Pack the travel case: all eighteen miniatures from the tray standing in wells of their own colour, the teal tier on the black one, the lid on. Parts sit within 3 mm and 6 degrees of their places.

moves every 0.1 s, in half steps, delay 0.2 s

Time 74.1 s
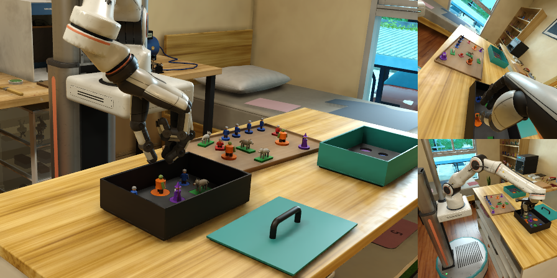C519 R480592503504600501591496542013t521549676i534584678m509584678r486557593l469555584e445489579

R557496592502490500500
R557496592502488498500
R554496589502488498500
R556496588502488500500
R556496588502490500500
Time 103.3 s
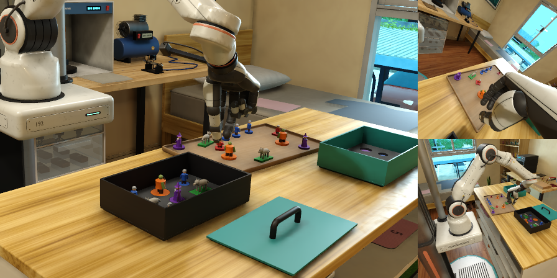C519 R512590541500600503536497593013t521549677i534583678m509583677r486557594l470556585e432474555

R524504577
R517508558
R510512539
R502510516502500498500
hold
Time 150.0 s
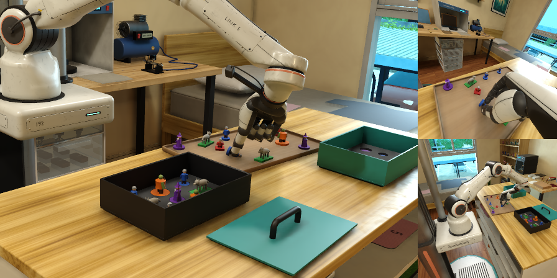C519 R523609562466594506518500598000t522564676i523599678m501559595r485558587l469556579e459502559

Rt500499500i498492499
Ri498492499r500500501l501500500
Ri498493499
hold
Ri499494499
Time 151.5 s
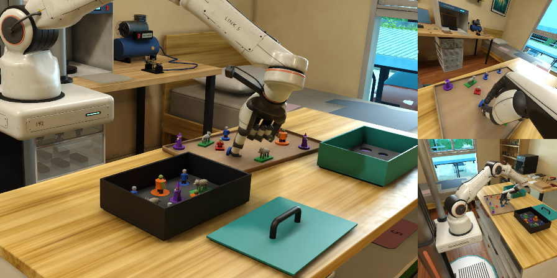C519 R523609562466594506518500598000t522565674i524594677m502560592r484559585l469558577e459502559

Rt500501500i499498500m500502499l500501497
Rm500502499r500502497
Rm499502499
Rt500501500i500497499m499502499
Rm499502500
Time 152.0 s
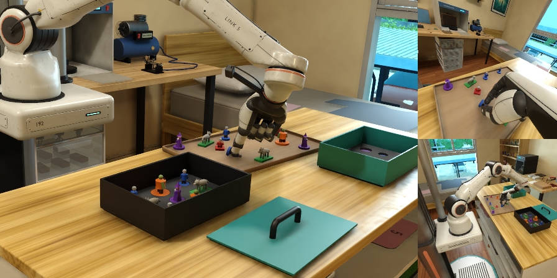C519 R523609562466594506518500598000t522566674i523594677m502562589r484560580l468559573e459502559

R497496505500504498500t499494501i499499500m499500503r500499502l500499502
R497498507499510496500t499481502i498501501m499499509r500499506l501497507
R497498509499514496500t499473502i498502501m499499514r501497512l501498507
R498498510499514496500t500478501m499500513r501498507l501498509
R500500510499514496500m499502508r500500503l501499506
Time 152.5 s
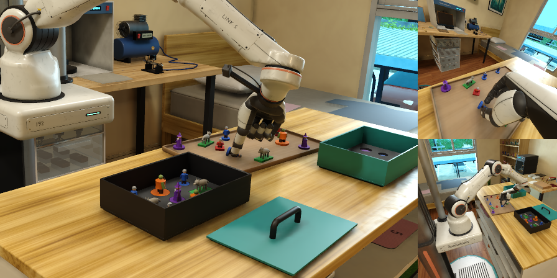C519 R523609563468594508523500597003t521555676i523597678m501561592r484559584l468557577e458500559

R499502506499512496500i499494499m500502506r500500503l501499504
R496504503m500501505
R498502500m500502507r500500503
R498502500r500500502
Rm501502503l501500500
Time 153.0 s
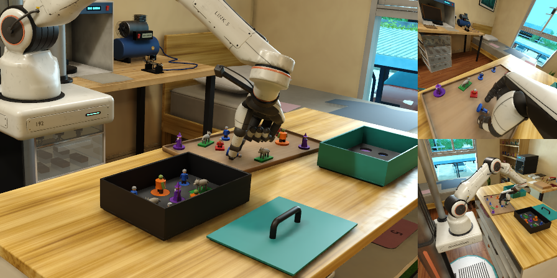C519 R524610565471595510532500595020t521538676i524601678m500558599r485557592l468556584e455495559

Ri499494499m501502503r499500501
R496500501i499494500l502500500
Rm500504505
Rt499500501
Ri499492499m500503504l501500500
Rt499504500i498491499m503504505r501500501
R495496497504498499500t499509500i498486499m504504505
R495496497506498499500t499513499i498486499m504504505
R495496497t500511500i499485499m503504505
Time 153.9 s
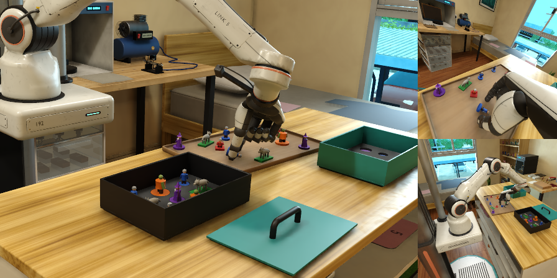C519 R524610565471595510532500595020t521539677i523603679m502558600r484557594l469556585e455495559

Rt500504500i499484499m502504505
Rt501503500i500484499m502503504r501500500
R498498500t501508498i501490497m500502500r501500499l501500499
Rt502519494i503485494m500500496r500500496l501500496
Rt500500499i500498500m499500500r500499500l501500500
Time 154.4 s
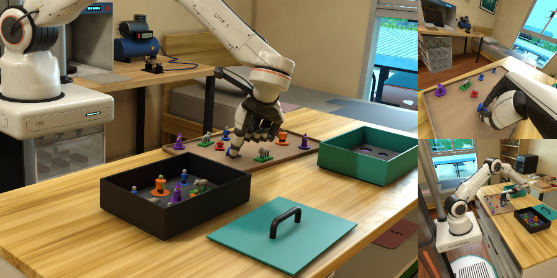C519 R524609565472595512531498595000t521551677i523583679m507561605r485557594l469556585e455496559

Rt500503499i500493499m500499499r500500499l500500499
Rt501507497i501487496m501500496r500501496l500501497
Rt501512496i501486495m501500495r500500496l501501496
Rt502513496i501489496m501500495r500500496l501501496
Rt501507498i500495499m501500496r500501496l501501497
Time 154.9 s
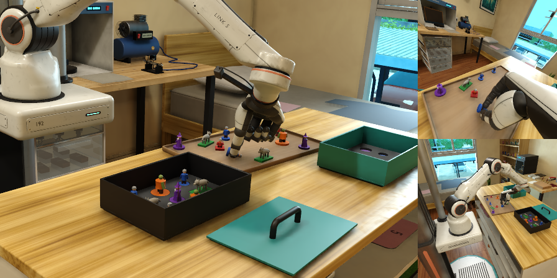C519 R524609565471595512531497595000t521554676i524578677m507562601r486558590l469556581e455496559

Rt501503499i500499500m501500496r500501496l500501497
Rr500501498
Rm500500499l501500500
Rt500502500i500499500l500500501
Rt500501500i500499500m500500501
Rt500499500i500501500
Rt500498500i500502500
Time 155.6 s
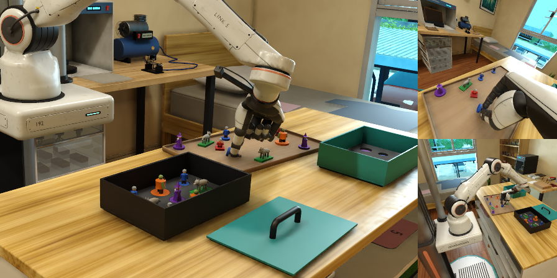C519 R524609565472595512531497595000t521554676i523579678m509562596r486558585l469557577e455496559

Rt500498500i500503500
Rt500497500i499504500
Rt500491500i498510500m500500503r500500503l501500502
Rt500491500i498512500r500500504l500500502
Rt500493501m500500503r500501505l500500502
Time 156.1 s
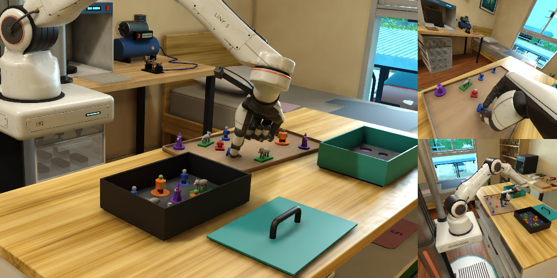C519 R524609565471595512531497595000t521551676i523582677m509562597r486558585l469557577e455496559

Rt500496501i499503501m500500503r500500503l500500502
Rm500500503r500500503l500500502
Rm500500503l500500502
Rm500500503r500499502l500500502
Rm500500503r500499502
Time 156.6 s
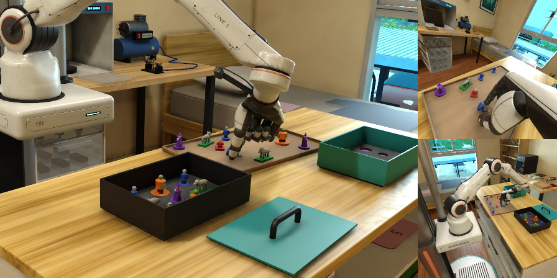C519 R524609565471595512531498595014t521542677i521592678m509562602r486558591l469557581e455496559

Rl501499501
R496500501l501499501
R496502501
R496502501498498500500l501499501
hold
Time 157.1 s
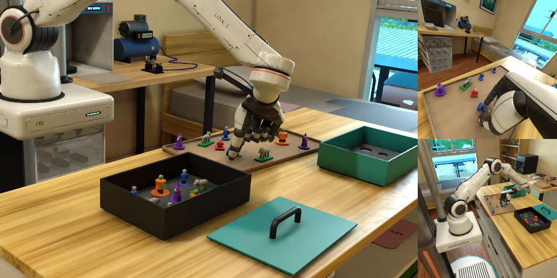C519 R523610565471595512531498595014t521542677i521592678m509562605r486557593l469556583e455496559

R498502500500500500500
Rl500500501
R496502501
hold
R496502503t500504500i501494500
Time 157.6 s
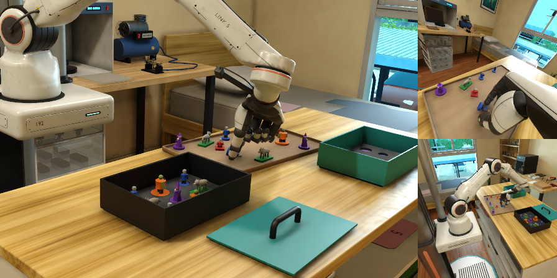C519 R524610565471595511531499595013t522542677i521592678m509562605r486557594l470556584e455496559

R497504507500498500500
R497506509500496500500t500505500i501494500
Rt499506500i500494500
Rt499506500i500494500
Rt499507499i500494500
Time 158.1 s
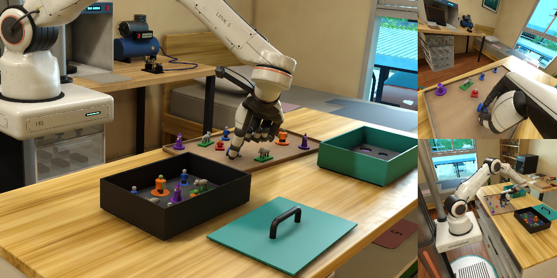C519 R524610566471595509529500596009t522543677i522585678m509562605r486557594l470556585e456496559

Rt499509499i501494500
Ri501494500
Rt499507499i501494499
Rt499505498l500500499
Rt499509497i501492497m500500496r500500497l501500497
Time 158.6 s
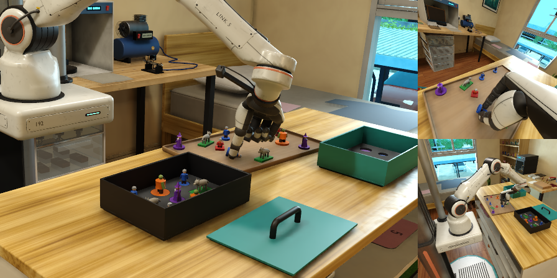C519 R524610566471595509529500596001t523548678i523578679m509562605r486557594l470556585e456496560

Rt499511496i501491496m500499495r500500496l501501496
Rr500500496l501501496
Rt500512497i502491497m500500495r500500496l501501496
Rm500500495r500500496l501501497
Rr500501496l500501497
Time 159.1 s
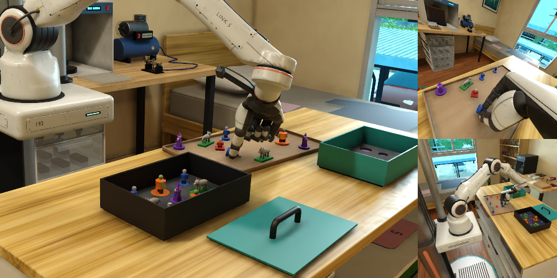C519 R524610566471595509529500596000t523548677i523576678m509561601r486557589l470557580e456496560

Ri501491497m500500496r499501496l500500497
R496504501m500500496r499501496l500501497
R496500501
R496496501m500501496r500501497l500501497
R496492501
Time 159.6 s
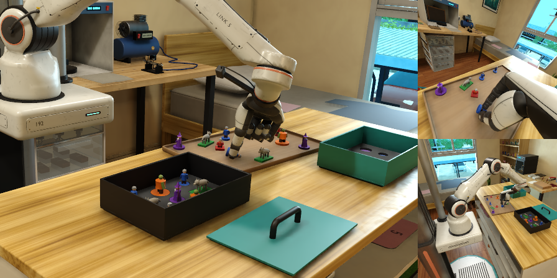C519 R524610566471595509529499596000t523549677i523576678m509562593r486558583l470558575e456496560

R496488501t500510497i501492497r500502498l500501498
R496484501t500507498i501495498m500501500
R498480500i500496499m500500502r500501501l501499502
R498476498i501495499m500500504r500500503l501498503
R498474498m500499504r500499504l501498504
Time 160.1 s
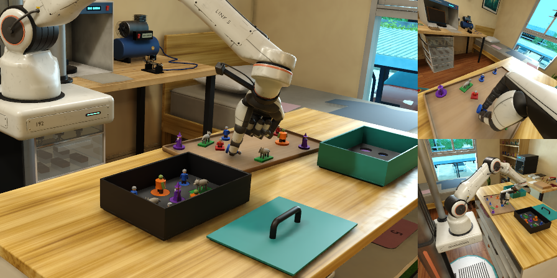C519 R523607566471595510529499596000t522549677i523577678m509563590r486560580l469560573e455495560

R498472500t501505499
R496472501
R496478501
R498486500
Rm500500501r500500501
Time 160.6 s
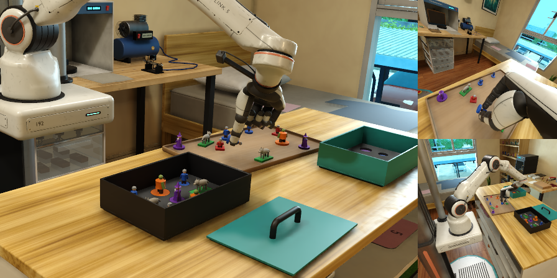C519 R523600566471595510529499596000t522549677i523577679m509562595r486559585l469557577e453492561

hold
R496498499
hold
hold
R496494501497500496500
R496492499496498490500
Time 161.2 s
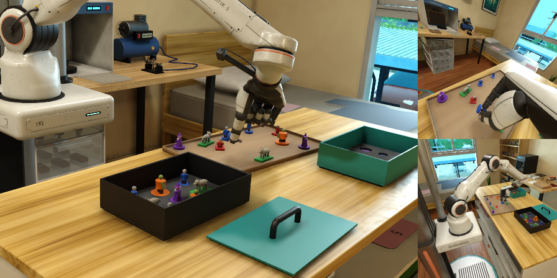C519 R523599566471595510529499596000t522549677i523577679m509562596r486559586l470557577e453491561

R496492499496498488500t501506498
R496494499496498488500
R494494499496496484500t501506499
R491494497495496481500
R491494497494496477500
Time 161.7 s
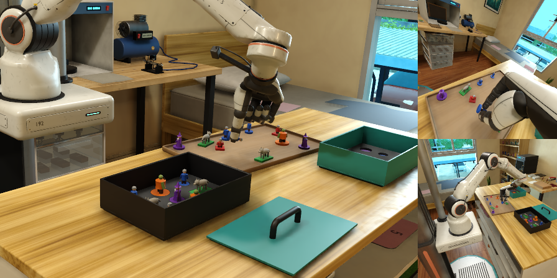C519 R523598566478597507528500596000t522549677i523577679m509562596r486559586l469557577e449487562

R491496497493494471500i501494498
R490496498493494467500
R489496496493494467500
R489496496493492465500t501506498
R489500496493492465500r499500499
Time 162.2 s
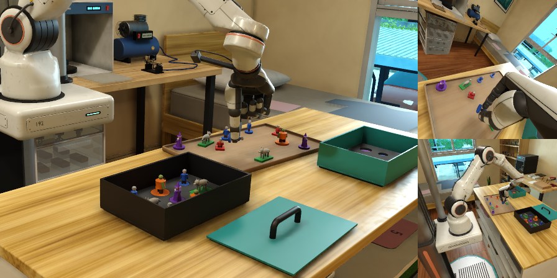C519 R523598565502600500523499597000t523549677i523577679m509562596r486559586l469557577e440477565

R489500494494494464500r499500500
R489500494494494464500
R489502494495492466500
R489504496495492466500
R491504495494494464500
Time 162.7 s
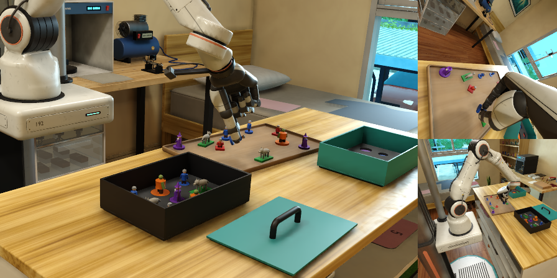C519 R523598563535594495517499599000t523549677i523577679m509562596r486559585l469557577e429469567

R491504493494494464500
R491504493497492466500
R491506493497492466500
R491506493496492464500
R493506493498492464500
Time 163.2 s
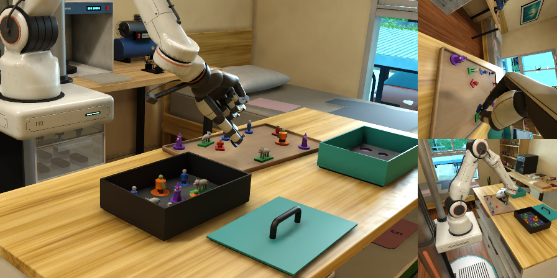C519 R522598561564577494510500599000t523549677i523577679m509562596r486559585l469557577e425467565

R495506493499494468500
R495508495498496472500t501507498i501493498r500500499
R495506497499496478500t501506498i501495498
R495506497500496486500i501494498
R498502498499498494500
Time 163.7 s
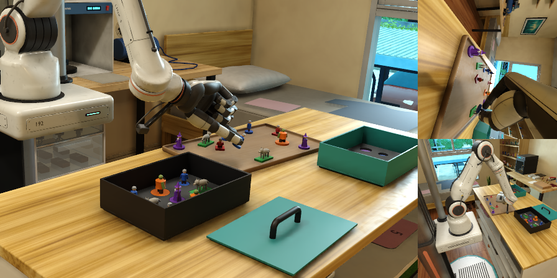C519 R522599560584554496505500600000t523550677i523577679m509562596r486559585l469557577e428471558

Rt500505499
hold
Rr500500501
hold
hold
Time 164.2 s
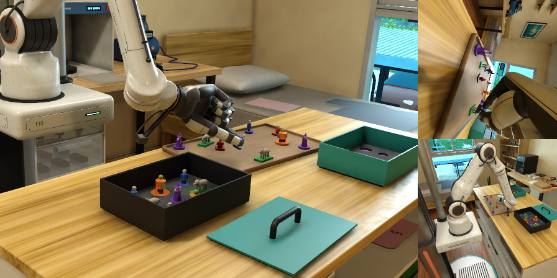C519 R522600559587548497503500600000t523549677i524577679m509562596r486559585l469557577e429472556

hold
R496498503
hold
hold
hold
R498514500
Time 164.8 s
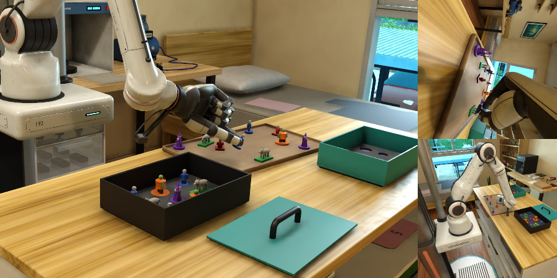C519 R522600560587549497503500600000t523549677i524577679m509562596r486559586l469557577e429472556

R498528500
R498528500
R498520498
R498516498
R498512500
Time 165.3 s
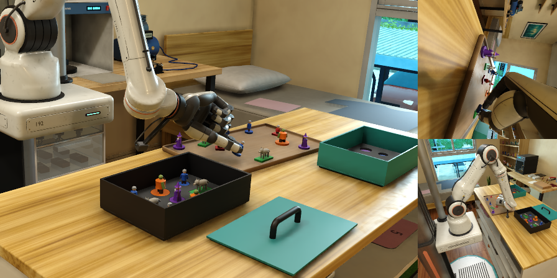C519 R522605560587549497503500600000t523549677i524577679m509562596r486559586l469557577e432475554

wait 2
R498498500
hold
Rt500505499i500496499
Rt500502500i500499500
Rt500499500i500501500
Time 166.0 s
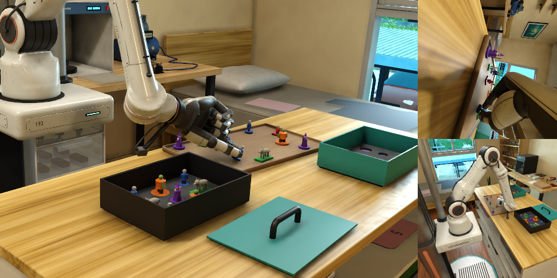C519 R522608559587549497503500600000t523549677i524577679m509562596r486559586l469557577e434477553

Rt500498500
Rt500498500i500502500
Rt500497500i500502500
Rt500495500i499507500m500500502r500500501l500500501
Rt499491500i498514500m500500503r500500503l500499502
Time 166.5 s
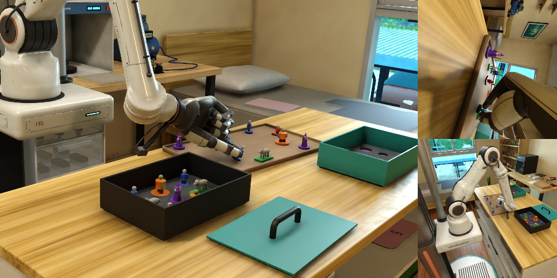C519 R522608559587549497503500600002t523547677i523578679m509562596r486559586l469557577e434477553

Rt499491499i498514499m499501505r500501504l500500504
Rt499496499m500500503r500500503
Rm500500503r500500503l501500502
Rm500500503r500500503l501500502
R496496501t500501500r500500503
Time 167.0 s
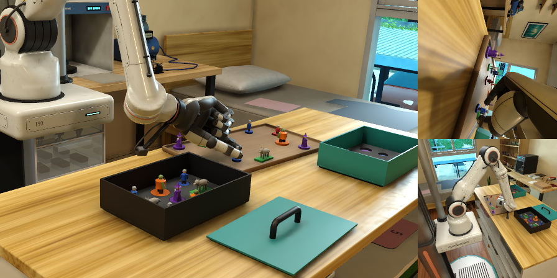C519 R522608559587549497503500600019t521537677i522593678m509563600r486559589l469557581e434477553

R496486501m499500503r500499502l500500502
R498474500l500499502
R498462500i500499500m500499502r500499501
R498454500r500499501l501499501
R498446500
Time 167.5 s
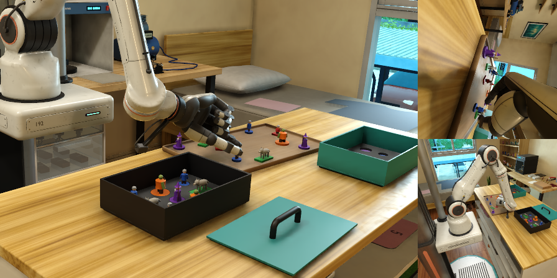C519 R522605559587548497503500600019t521539676i522595678m509562604r486558593l469556584e432475554

R498444500
R498454500
R498470500
R498486500
hold
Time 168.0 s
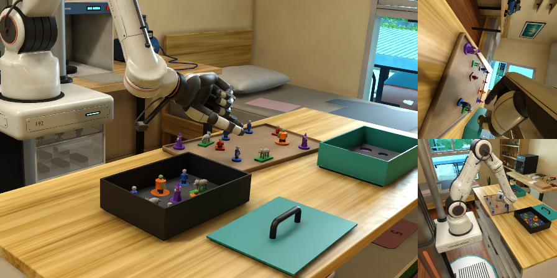C519 R522592560587549497503500600018t521539676i522594678m509562605r486557594l470555585e424468560

R498498498
hold
hold
hold
Rt500498501i500502501m500500501
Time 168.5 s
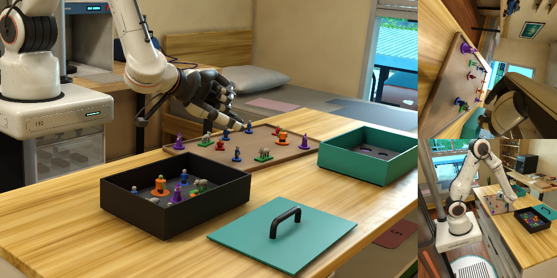C519 R522590559587549497503500600018t521539676i522594678m509562605r486557594l470555585e423467561

Rt500487503i500516503m499501516
Rt500469503i503533503m498513545
Rt500457500i508542500m496551566
Rt501464497i510536496m500581553
Rt500475495i509521495m502571525
Rm503539504
R498498500i502506498m502514499
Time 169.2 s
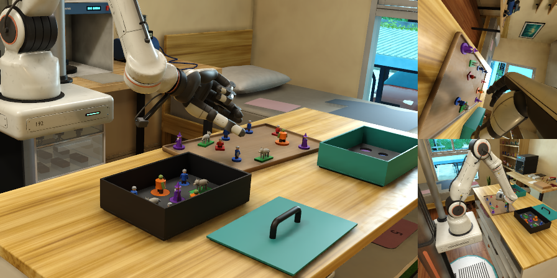C519 R522590559587549497503500600106t521497678i529640680m506608674r486557594l470555585e423467560

hold
Rt500499500
hold
Rt500511502i500497500m500494501
R498496500501500504500t500517502i500491500m500488501
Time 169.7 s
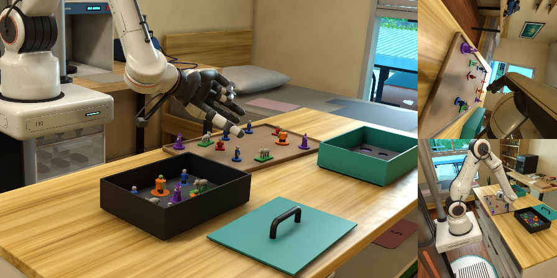C519 R522590559587549497503500600136t521484675i533645678m509649678r486557594l470555585e423467561

R500494500501502508500t500515501i500492499m500488500
R500494500500502510500t500510500m500489500
R500496500500502510500t500510500i501494499m500489500
R500496500502502510500t500512500i501489500m500488500
R500494498502502510500t500512500i500488500m500488500
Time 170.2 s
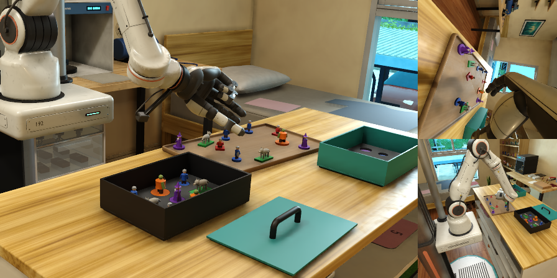C519 R522590559584554496504500600111t521503677i533635678m509634678r486557594l470555585e422466562

R498494498502500510500t500510500i500488500m500488500
R498496500502500510500t500509500i500488500m500488500
R500498500500502510500t500508500i500488500m500488500
R500496500500502510500t500508500i500488500m500488500
R500496500502502510500t500508500i500488500m500487500
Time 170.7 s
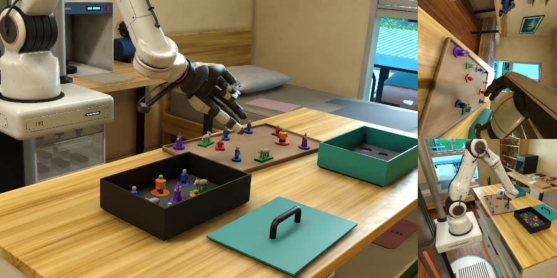C519 R522590559579562496505499600074t521520677i534615678m509615678r486557594l470555585e421465564

R500496498502502510500t500509500i500488500m500487500
R500496500502502510500t500510500i500488500m500487500
R500496500501502508500t500510500i500488500m500488500
R498496498499502508500t500511500i500495500m500494500
R498496498500502510500t500510500i500494500m500496500
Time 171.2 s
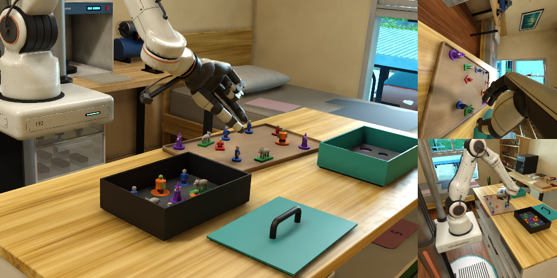C519 R523589559572569496507499600041t521533677i534596678m509594678r486557594l470555585e420464565

R500496500502500510500t500506498i499496499m500495498r500500499l500500499
R500496500502500510500t500501500i500498500m500499500r499500500l501500500
R500496500502502510500t500505499i500498499m500498499r500500499l501500500
R500496500502502510500t501513497i499494498m500495498r500501497l500501497
R500498498502502510500t500499500i500501500m500501500r500500501l500500501
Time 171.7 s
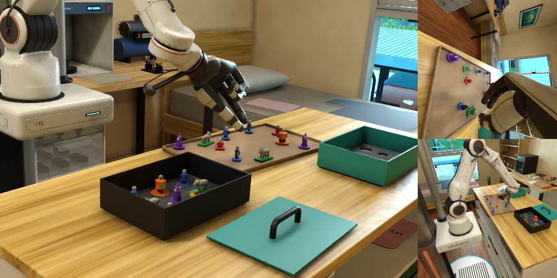C519 R523589559565576495508499600024t521543676i533589678m509587678r486557593l470555584e420464566

R500498498502502510500t500496501i500501501r500500501l500500501
R500496500502502510500t499493502
R500496500502502510500
R500496498502502512500
R502496498502502516500
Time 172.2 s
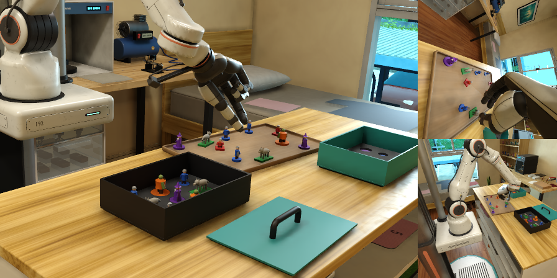C519 R523589559557582495510498599023t521544677i533588678m509588678r486557594l470556585e421464567

R502496500503502520500
R504496499504504524500
R504498497504504526500
R504498497504504528500
R506500497507504529500
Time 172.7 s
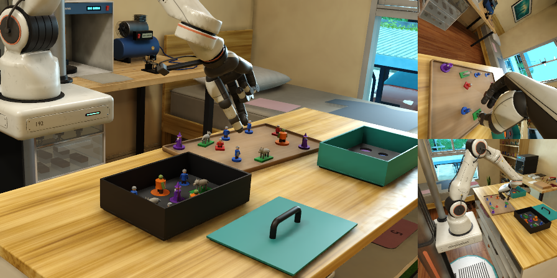C519 R523589558541591497514497599023t521544677i533588678m509588678r486557594l470556585e424466566

R506500497507506529500
R504502497504506528500
R504504497504504526500
R504508497506504523500
R502510498505502517500
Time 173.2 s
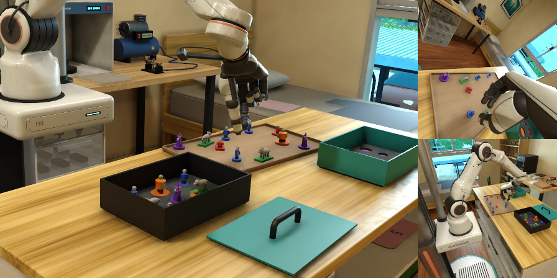C519 R523590558514599501518497598023t521544677i533588678m509588678r486557594l470556585e433472563

R500512498504502512500
R498510500503502508500
R498504500
hold
hold
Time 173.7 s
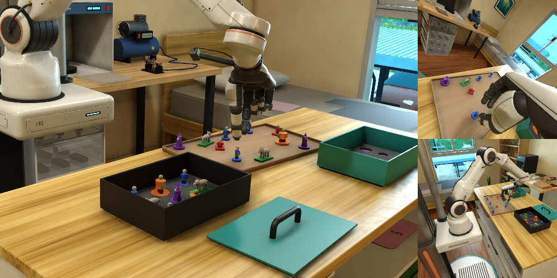C519 R523594557501600505521495598023t521544677i533588678m509588678r486557594l470556585e441479561

hold
hold
R500514500
R502530502
R500542502
R498546500
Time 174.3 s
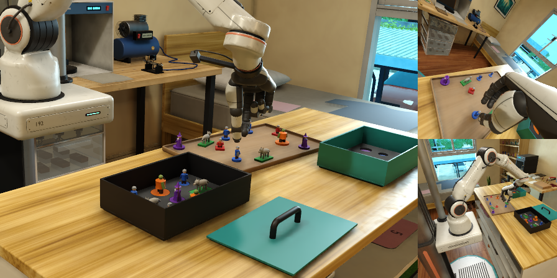C519 R524596557501600505521495598023t521544677i533588678m509588678r486557594l470556585e441479560

R496540499
R498526498
R498510500
hold
hold
